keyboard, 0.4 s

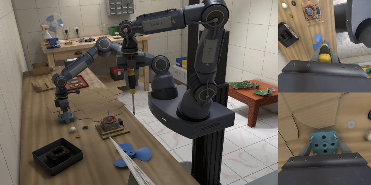R -450 622 1191, 0 100 0, 41 0 -91, 84. L -48 338 924, 0 100 0, 99 0 16, 29. Base. Camera 640, -2 38 92, 100 5 0

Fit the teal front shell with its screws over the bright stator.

R> d1 r55 e12 x10 L> x29
